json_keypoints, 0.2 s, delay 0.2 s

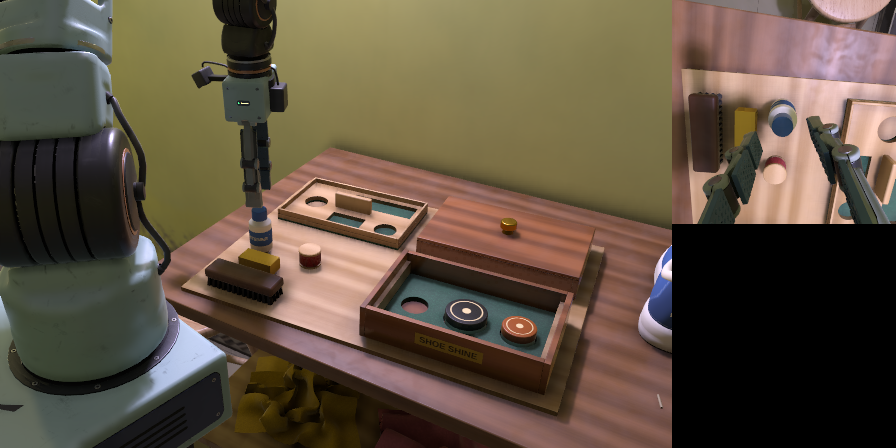R 426 245 124, 0 -1 -100, 80 60 0, 51. Base. Camera -156 -484 592, 62 60 -50, 69 -72 0
{"arm": {"points": [426.0, 246.0, 243.6, 397.5, 223.8, 123.7, 454.8, 266.3, 123.5]}, "base": [0.0, 0.0, 0.000]}

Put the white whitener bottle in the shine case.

{"arm": {"points": [424.5, 246.0, 213.3, 396.1, 224.0, 93.4, 453.4, 266.5, 93.2]}}
